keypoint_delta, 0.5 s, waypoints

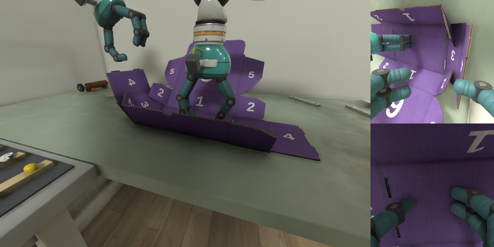R 43 125 307, -1 100 0, -91 -1 40, 49, tips 0 -34 145, 12 33 146, -12 33 146. L -136 -11 409, 47 86 -20, -79 51 35, 50, tips 0 34 131, 12 -33 132, -12 -33 132. Base. Head 13 25. Camera 952, 0 42 91, 100 0 0

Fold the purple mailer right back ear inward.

R556443491509506521460493501t500490500i500510500m500510500 L553490474446509522465535514t500500500i500500500m500501500 B500500500
